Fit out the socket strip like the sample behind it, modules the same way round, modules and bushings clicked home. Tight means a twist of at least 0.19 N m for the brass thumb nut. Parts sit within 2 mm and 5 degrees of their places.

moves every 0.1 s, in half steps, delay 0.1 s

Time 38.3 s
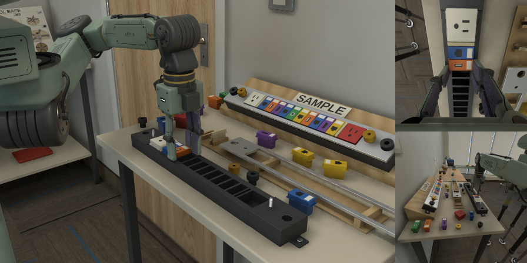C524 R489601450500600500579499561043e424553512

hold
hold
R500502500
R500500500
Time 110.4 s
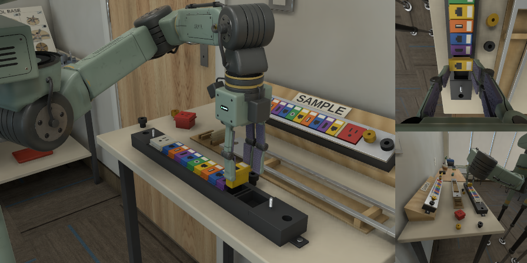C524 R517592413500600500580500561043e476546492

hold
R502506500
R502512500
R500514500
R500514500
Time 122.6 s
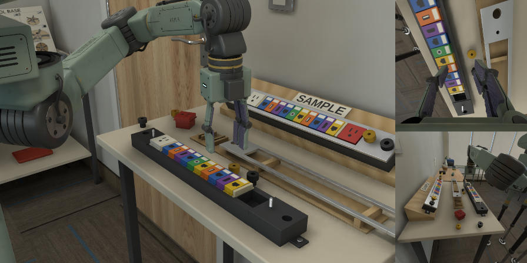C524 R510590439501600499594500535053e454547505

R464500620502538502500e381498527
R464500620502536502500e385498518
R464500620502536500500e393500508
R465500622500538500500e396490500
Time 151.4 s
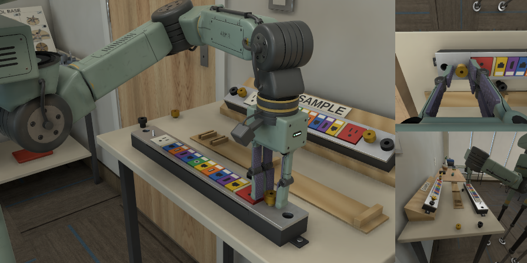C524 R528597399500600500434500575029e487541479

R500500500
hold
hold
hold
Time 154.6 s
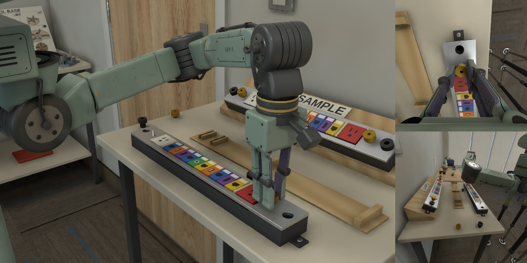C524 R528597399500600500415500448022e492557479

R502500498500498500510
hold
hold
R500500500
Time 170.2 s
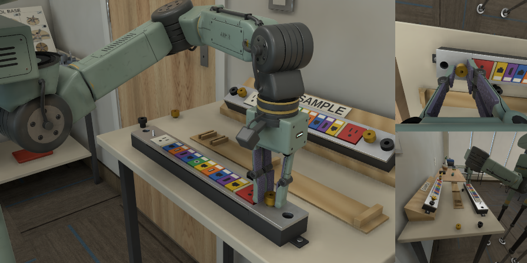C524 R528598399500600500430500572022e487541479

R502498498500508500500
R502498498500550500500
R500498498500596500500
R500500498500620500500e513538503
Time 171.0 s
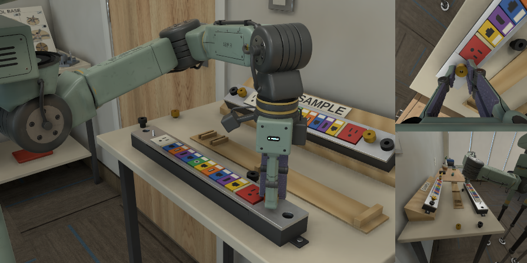C524 R528598398500600500545500589022e491552479

R500500502500622500500e498496500
R500500502500622500500e500504500
R500500502500622500500e498496500
R502500502500626500500e498494500
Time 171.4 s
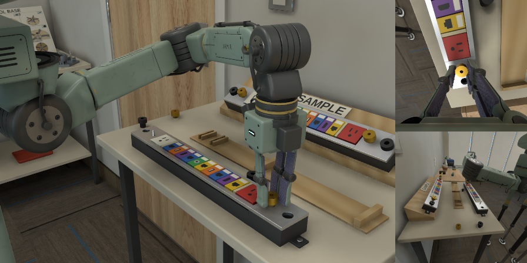C524 R528598398500600500595500531022e491553480

R502500502500624500500
R503500503500624500500e500496498
R505500503500624500500e498494500
R504500501502624500500e502504500
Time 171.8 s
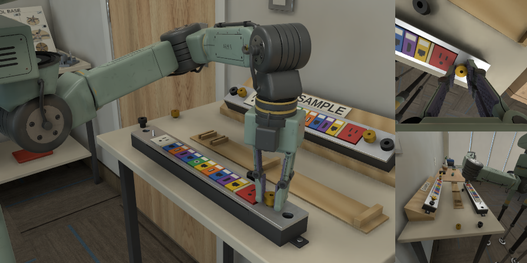C524 R528598399500600500577500437022e491552480

R504500501502624500500e502498498
R504500501500622498500e500496498
R504500501500626498500e498490498
R506500501500624498500e498494500
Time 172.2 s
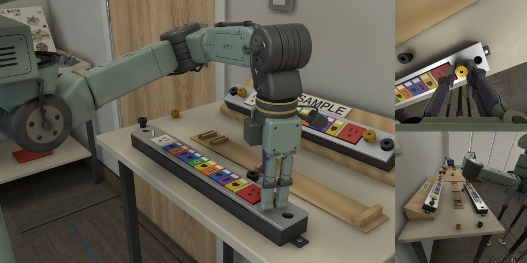C524 R528598399500600500499500400022e491552480

R506500499500626498500e502506500
R506500499500622500500
R506500499500616500500e509526496
R504500499500574498500
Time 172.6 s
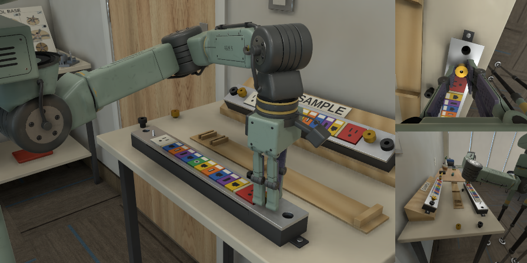C524 R528598399499600501429500430022e492554479

R504500499498528498500
hold
hold
R503500497500500498510
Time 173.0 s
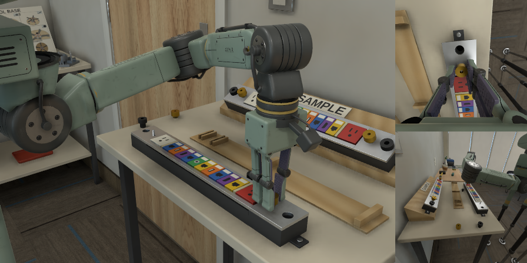C524 R528598399500600500415500448022e492557479

hold
hold
hold
R500500500500492500500
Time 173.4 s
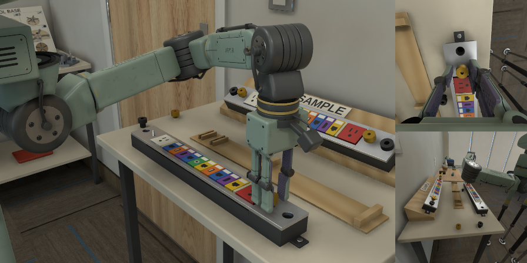C524 R528598399501600500415501448032e492556479

R500498502500460500500
R500498500498426500500e494480501
R498498500498408500500
R498500500500402500500
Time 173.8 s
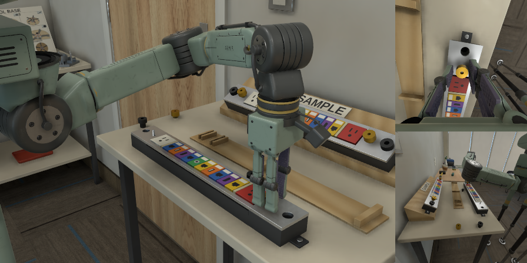C524 R528598399500600500438500422032e492555479

R500500502500402500500e492472500
R500500500500410500480
R500500500500444500500
R500500500500478500500
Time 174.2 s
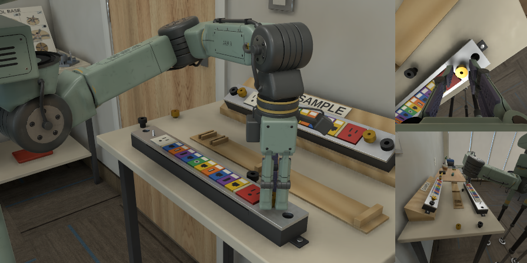C524 R528598399500600500499500400029e490549480

hold
hold
hold
R500500500500500500500
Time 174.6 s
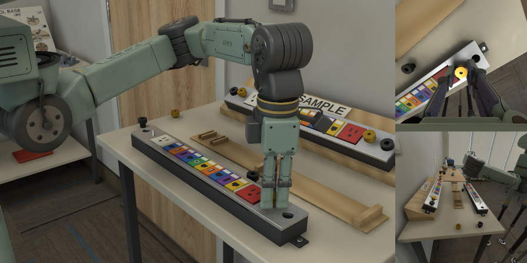C524 R528598399500600500503500400023e490549480

hold
R500500500500508500500
R500500500500548500500e502510502
R500500500500584500500
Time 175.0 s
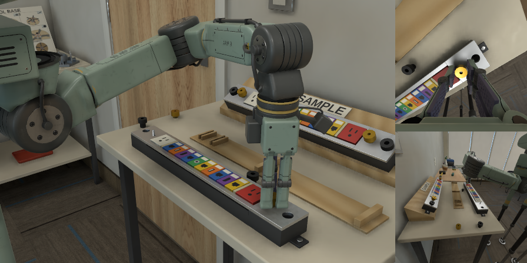C524 R528598399500600500489500401023e490550480

R500500502500568500500
hold
hold
R500500502500500500500
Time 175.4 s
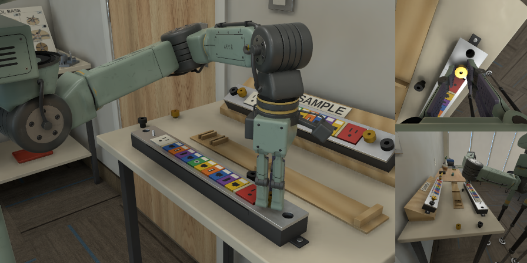C524 R528598399500600500460500408023e491553479

hold
R500500502500500500510
R500500502500498500509
hold
hold
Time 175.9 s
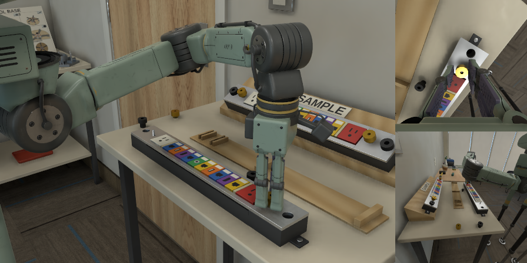C524 R528598399500600500460500408032e491553480

R500500500500492500500
R500500500500454500500e494482501
R500500500500414500500
R500498500500392500500e488464501
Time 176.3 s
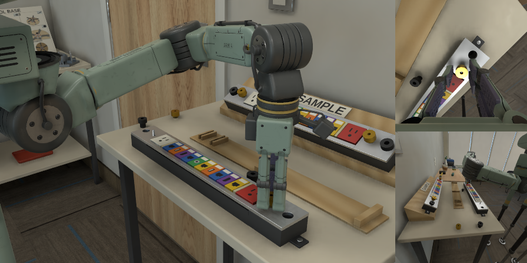C524 R528598399500600500481500402032e491552480

R500500500500386500500
R498500500500388500500e487464499
R500500500498392500480
R500498500498432500500e492478500
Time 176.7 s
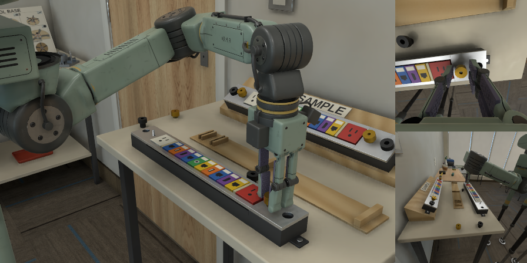C524 R528598399500600500564500423032e488543479

R500500500500472500500
hold
hold
hold
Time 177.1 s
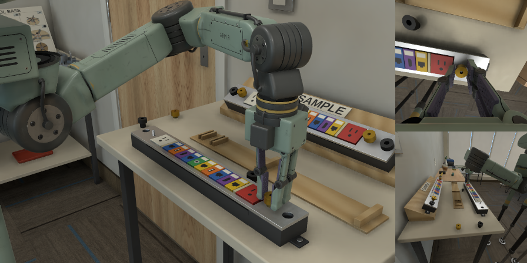C524 R528597399500600500574500432023e487542479

hold
hold
R502500498500508500500
R502500498500546500500e505516503
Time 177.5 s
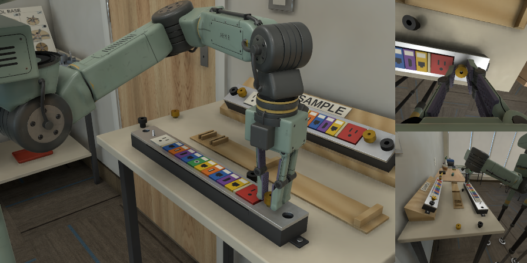C524 R528597399500600500573500432022e487542479

R502500498498588500500e509528502
R502500500500610500500
R502500500500618500500e513538501
R502500500500616500500
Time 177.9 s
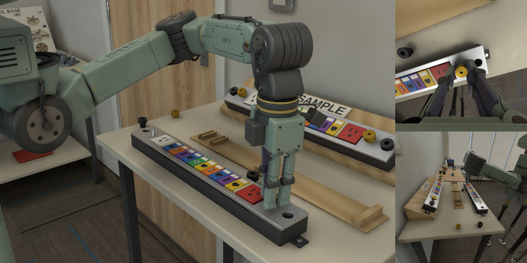C524 R528597399500600500523500403022e489546480

R500500500500610500500e509530502
R500500500500574500500
R498500502500534500500
hold
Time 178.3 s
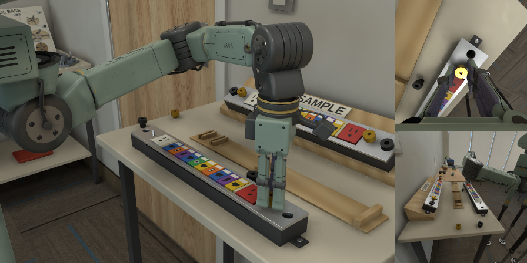C524 R528597398500600500463500407023e491552479

hold
R500500502500500500510
R500500502500498500509
hold
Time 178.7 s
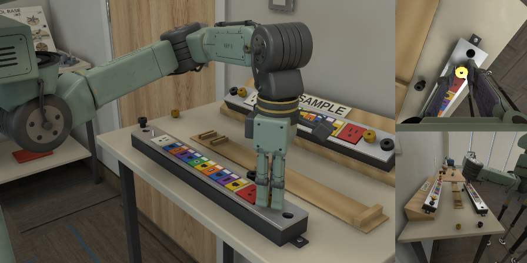C524 R528597399500600500461500408027e491553480

hold
R500500500500492500500
R500502500500456500500
R500502500500414500500e492472500
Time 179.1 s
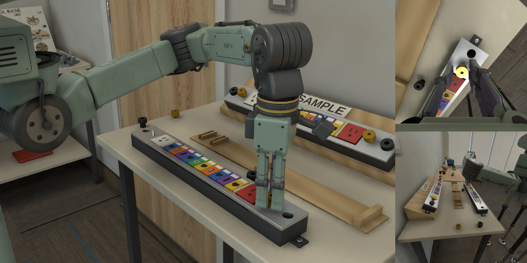C524 R528597399500600500466500406032e491552480

R498500500500392500500
R498498500500390500500e488464501
R500500500500388500500
R500500500500388500500e487462497
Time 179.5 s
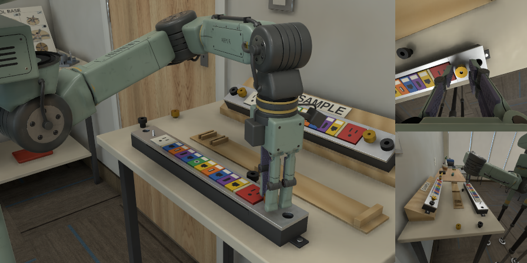C524 R528598399500600500540500408032e489547480

R500500498498386500500
R500500500498390500500e496490499
R500500500500388500500
R500500500500388500500e502502500
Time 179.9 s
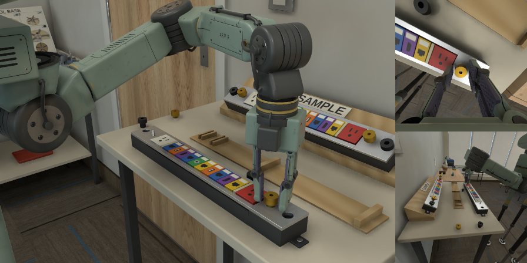C524 R528598399500600500594500466032e487541479

R500500498500384500500e502504500
R500500500500396500480
R500500500500434500500
R500498500500474500500
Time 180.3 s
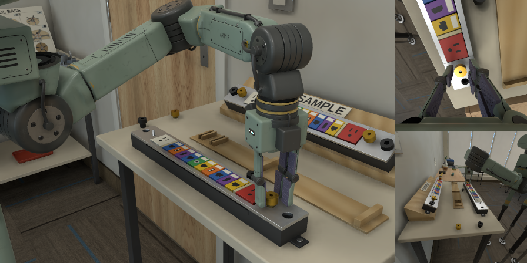C524 R528598399500600500590500543025e487540479

hold
hold
hold
hold
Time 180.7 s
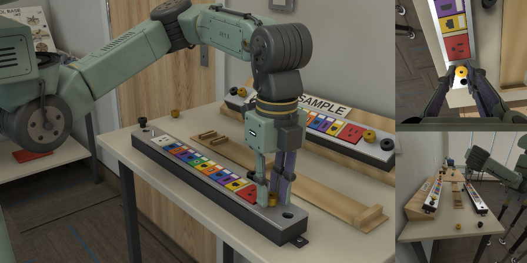C524 R528598399500600500589500546022e487540479

hold
R502500502500508500500
R502500502500546500500e505512503
R502500502500588500500
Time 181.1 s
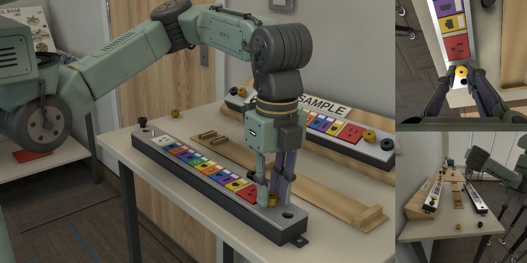C524 R528598399500600500594500535022e487541479

R502500502500612498500e511534504
R504500501500616498500
R502500500500620498500e511536502
R502500500500620500500
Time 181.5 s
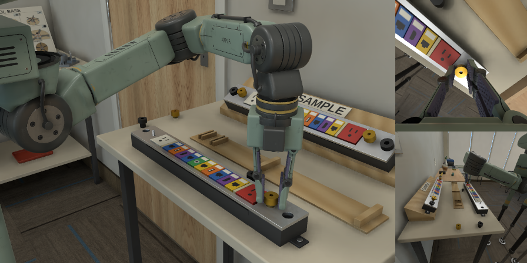C524 R528598399500600500591500458023e489548480

R504500501500618500500e510532500
R504500499500618500500
R502500500500616498500e500500500
R500500500500620498500e497494503
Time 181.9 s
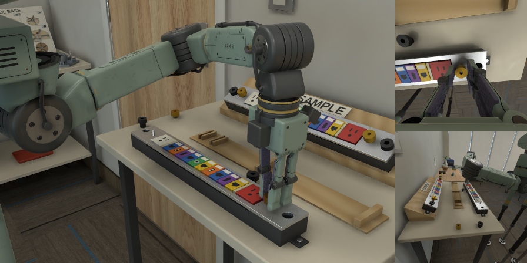C524 R528598399499600500542500409024e491553479

R502500502500616498500e500506502
R502500500500608500500e498494500
R500500502500572500500e493482504
R498500502500532500500
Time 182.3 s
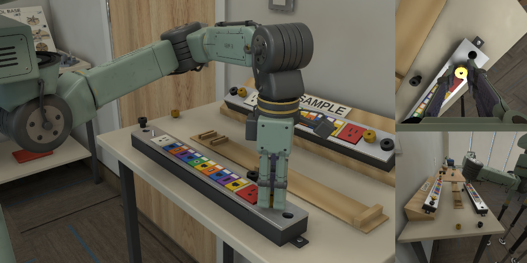C524 R528598399500600500467500406024e491552479

hold
hold
R500500502500500500510
R500500502500498500509
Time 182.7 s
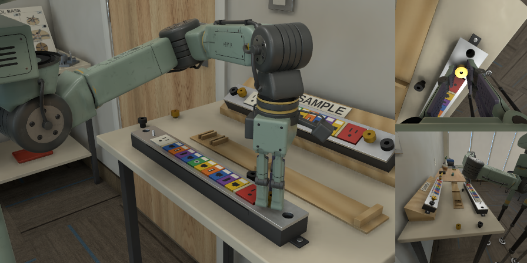C524 R528598399500600500460500408022e490551480

hold
hold
R500500500500492500500
R500500500500456500500e496484499
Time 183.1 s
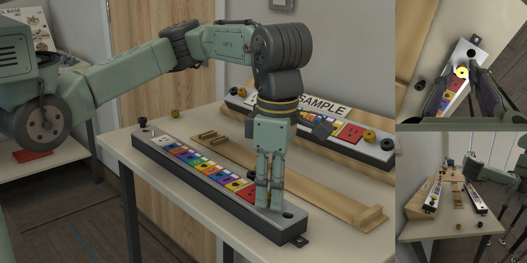C524 R528598399500600500461500408032e490551480

R500500500500414500500
R500500500500390500500e489466498
R498500500500386500500e487462499
R498500500500388500500e487462497
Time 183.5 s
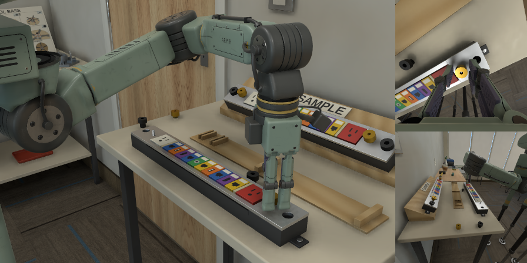C524 R528598399500600500520500402032e489546480

R500500500500386500500
R500500500500386500500e498494498
R500500500498386500500
R500500500498386500500e502508502
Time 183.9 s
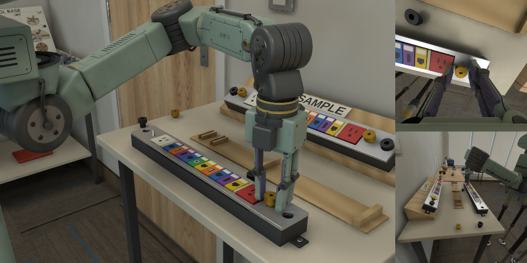C524 R528598399500600500586500449032e487541479

R500498500500388500500
R500500498500386500500
R500500500500388500500e500500500
R500500500500388500500
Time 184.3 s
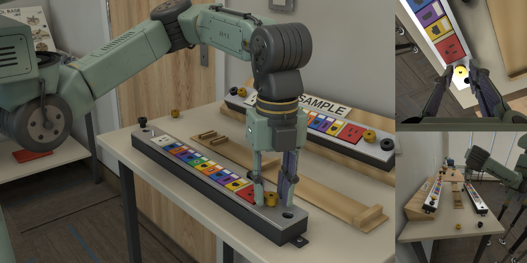C524 R528598399501600500593499537032e487540479

R500502500500386500500e504510501
R500500498500388500500
R500500498498388500500e502504500
R500498500500388500500e500502500
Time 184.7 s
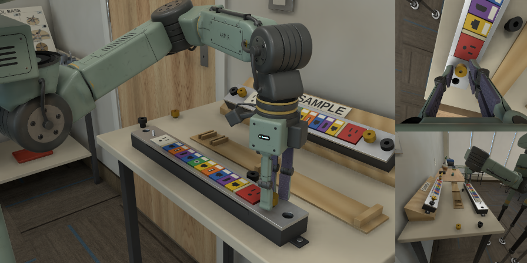C524 R528598399500600500537500593032e487540479

R500500502500396500480
R500500500500434500500
R500500500500474500500
hold
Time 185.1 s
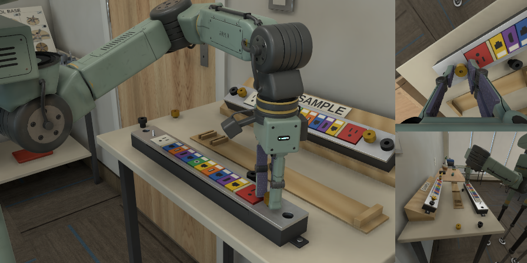C524 R528598399500600500488500599025e487539479

hold
hold
hold
hold
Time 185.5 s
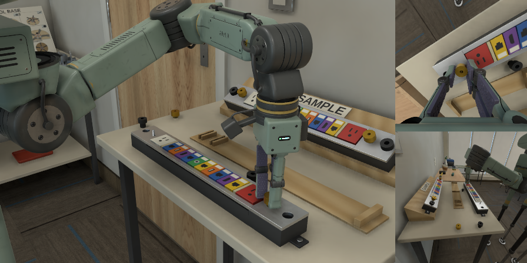C524 R528598399500600500487500599022e487539479

R500500502500508500500
R500500502500544500500
R500500502500586500500e509526504
R502500502500610500500
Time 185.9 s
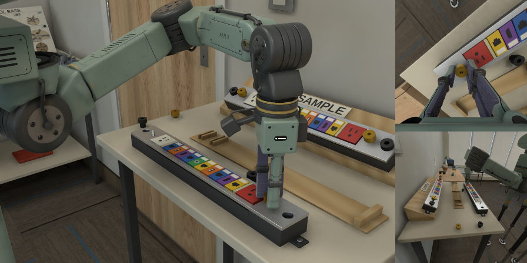C524 R528598399500600500516500599023e487542480

R504500499500616498500e513534501
R500500502500618500500
R502500502500620498500e510534500
R502500502502616498500
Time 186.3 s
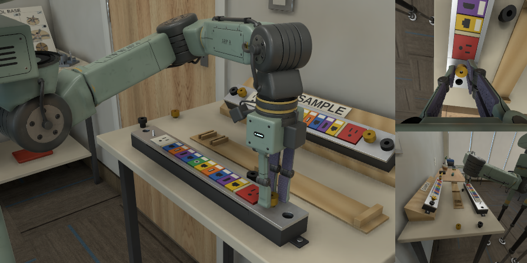C524 R528598399500600500583501556023e490550480

R502500500502618498500e510530498
R502500502500616500500e504510499
R502500502500618500500e498494500
R502500500500620498500e500500500
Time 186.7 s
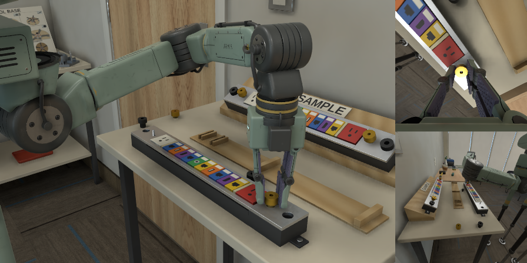C524 R528598399499600500599501489022e491553480

R500500500500620498500e500500500
R502500502500616500500e498498502
R502500500500614500500e502506500
R500500500500614498500e500502500
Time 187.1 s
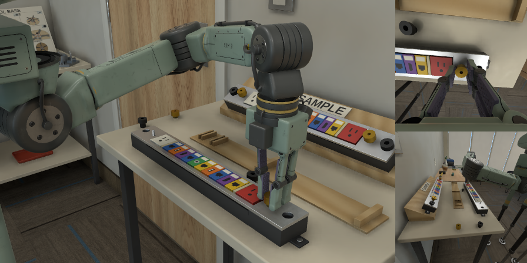C524 R528598399500600500559500419023e491552480

R500500500500616498500e498494500
R502500502500616498500e500502500
R502500500500608500500e502506500
R500500502500572500500
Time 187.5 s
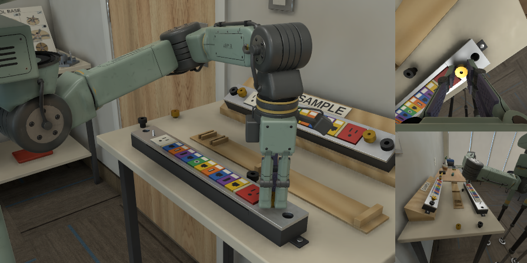C524 R528598399500600500482500402023e491552480

R500500502500530500500
Re498496500
R500500502500500500500
hold
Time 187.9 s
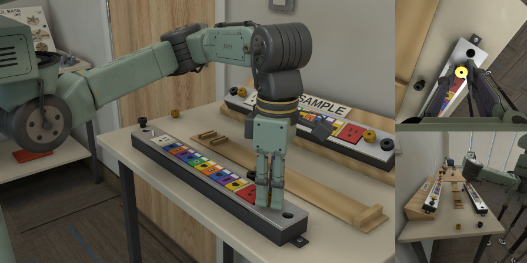C524 R528598399500600500461500408022e491553480

R500500502500500500510
hold
hold
hold
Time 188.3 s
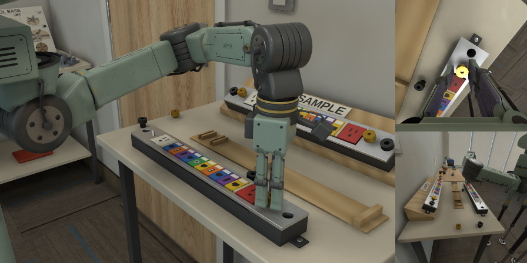C524 R528598399500600500461500408033e491553480

R500500498500492500500
R500500500500454500500
R500500500500412500500e492476502
R500500500500390500500e490466500
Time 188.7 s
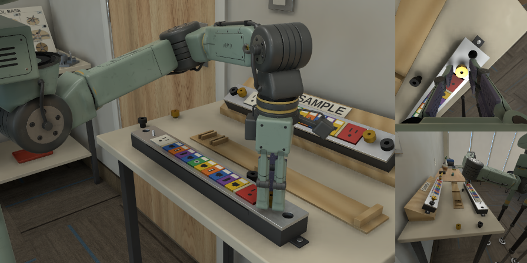C524 R528598399500600500481500402032e491552480

R500500500500388500500e487460499
R498500500500386500500
R498500500500388500500e487464499
R500500500500388500500
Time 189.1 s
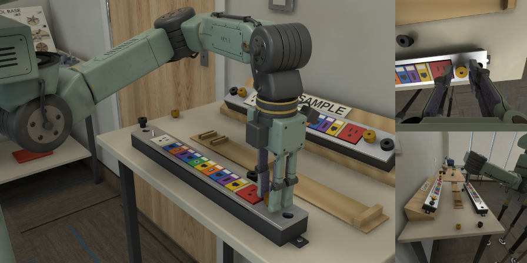C524 R528598399500600500559500419032e488545480

R500500500500388500500e496488499
R500500500498388500500
R500500500498388500500e500502500
R500498500500388500500e502504500
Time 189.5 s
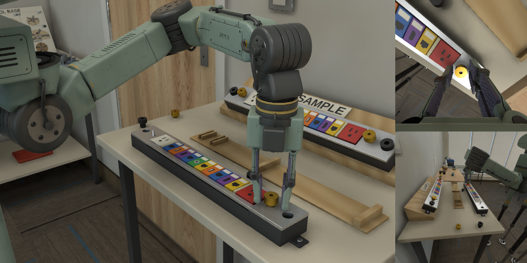C524 R528598399500600500599500487032e487541479

R500500498500388500500
R500500498500388500500e502504500
R500500500500388500500
R500500500500388500500e504508501
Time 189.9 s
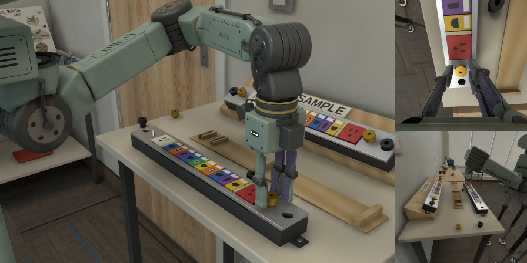C524 R528598399500600500577500563032e487541479

R500500500500388500500
R500500498498386500500
R502500500500394500480e500502500
R500500500500434500500
